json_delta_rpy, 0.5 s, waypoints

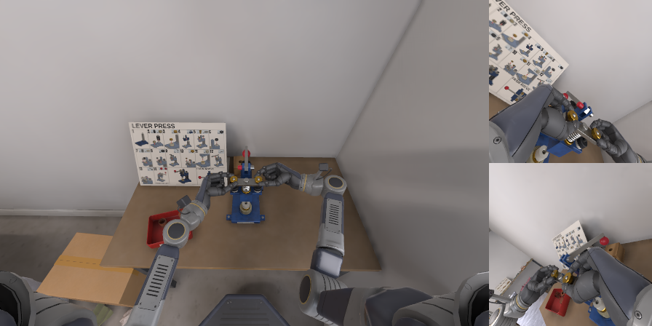R 487 -52 236, -31 94 -12, 95 31 0, 8, tips 15 31 124, 15 65 125, 7 44 66, -10 40 59, -21 40 53. L 485 42 238, 41 -91 -12, -91 -41 0, 9, tips 14 -31 124, 16 -64 126, 6 -44 66, -10 -40 59, -21 -41 54. Base. Head 0 49. Camera 111 0 751, 66 0 -75, 0 -100 0

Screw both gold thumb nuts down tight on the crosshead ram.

{"right": {"position": {"x": -0.9, "y": -0.9, "z": 0.5}, "rotation": {"roll": -0.1, "pitch": -0.3, "yaw": -10.7}, "grip": 0.00, "thumb": {"thumb_x": 5.2, "thumb_y": 39.1, "thumb_z": -20.9}, "index": {"index_x": 7.9, "index_y": -41.0, "index_z": -23.0}, "middle": {"middle_x": 0.0, "middle_y": 1.0, "middle_z": -3.7}, "ring": {"ring_x": -0.1, "ring_y": 0.8, "ring_z": -1.6}, "little": {"little_x": 0.0, "little_y": 1.0, "little_z": -2.0}}, "left": {"position": {"x": 1.3, "y": 1.5, "z": -1.0}, "rotation": {"roll": -0.1, "pitch": 0.4, "yaw": -10.5}, "grip": 0.00, "thumb": {"thumb_x": 6.5, "thumb_y": -33.0, "thumb_z": -14.7}, "index": {"index_x": 6.9, "index_y": 35.6, "index_z": -17.2}, "middle": {"middle_x": 0.1, "middle_y": -1.0, "middle_z": -3.9}, "ring": {"ring_x": -0.9, "ring_y": -1.7, "ring_z": -2.7}, "little": {"little_x": 0.0, "little_y": -1.0, "little_z": -2.0}}, "base": {"forward": 0.2, "left": -0.2, "turn_left": 0.0}}
